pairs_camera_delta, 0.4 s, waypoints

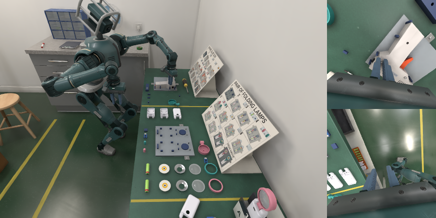R -268 -41 981, -3 79 62, -100 -6 2, 29. L 52 -203 1319, -4 79 61, -47 -55 69, 8. Base. Camera 695, 4 -79 -61

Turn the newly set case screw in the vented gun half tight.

R: position x=+0 y=+0 z=+0 | L: position x=+0 y=+0 z=+0 rotation rx=-2.1 ry=+41.0 rz=+31.4 grip=-8 | base forward=+0 left=+0 turn_left=+0.0
